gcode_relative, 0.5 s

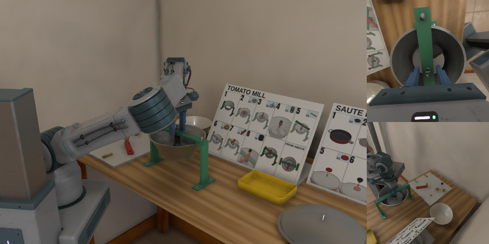R 316 -340 173, 0 -1 -100, -81 58 0, 43. Camera -849 -505 656, 93 11 -36, 12 -99 0

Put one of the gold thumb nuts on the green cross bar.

G91 G1 X21.0 Y15.3 Z48.1
